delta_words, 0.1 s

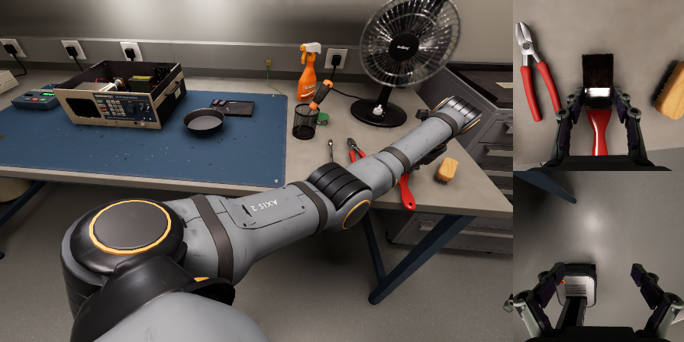R 592 578 113, 0 100 0, 62 0 -78, 106. L 418 459 498, 8 93 37, 98 0 -21, 50. Camera 1342, 0 69 72, 100 0 0

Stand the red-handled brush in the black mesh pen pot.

R right 0 tipaway 0 L left 9 up 33 away 16 tipaway 7 ccw 4 tipright 1 close 15
